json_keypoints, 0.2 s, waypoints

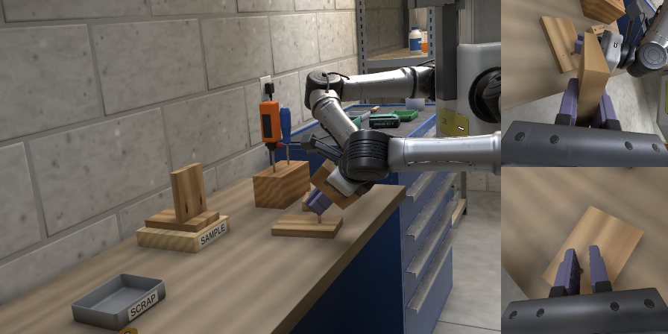R 490 190 59, 74 25 -63, 31 -95 -1, 16. L 451 357 160, 16 -86 -48, -71 -44 55, 19. Base. Camera 623 1465 471, 1 -97 -23, -100 1 -10
{"right": {"points": [402.0, 160.3, 134.1, 484.9, 207.4, 59.1, 496.1, 173.0, 58.5]}, "left": {"points": [431.9, 460.3, 217.7, 437.2, 348.3, 170.6, 464.7, 365.4, 149.1]}, "base": [0.0, 0.0, 0.000]}

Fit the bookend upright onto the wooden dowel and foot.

{"right": {"points": [399.7, 162.0, 142.9, 481.9, 207.4, 66.0, 492.9, 172.9, 65.9]}, "left": {"points": [438.9, 450.8, 238.1, 440.9, 348.7, 174.2, 456.7, 356.8, 164.9]}}
